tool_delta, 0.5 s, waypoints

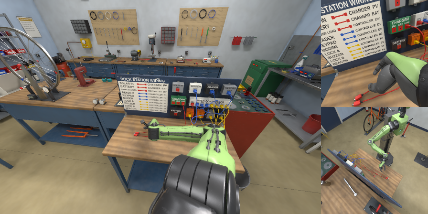R -99 561 554, -60 69 41, 56 0 83, 16, tips 15 25 124, 15 69 125, 6 44 74, -10 40 66. Base. Head -60 36. Camera 702, 0 58 81, 100 0 0

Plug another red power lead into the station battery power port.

R458480606535505468499t500500500i500500500m500500500r500500499
